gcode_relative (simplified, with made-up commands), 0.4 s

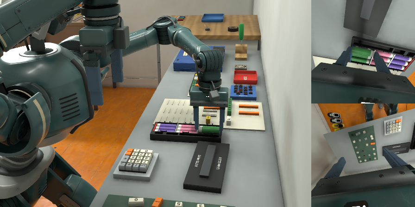R 319 -265 327, 0 0 -100, 0 100 0, 110. L 476 154 48, 0 0 -100, -100 -1 0, 64. Base. Camera 564 -907 577, -21 89 -39, 98 22 -4

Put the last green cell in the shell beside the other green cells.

T2 G91 G1 X-2.1 Y0.3 Z-4.2 A0.0 B0.0 C0.0 S54.1
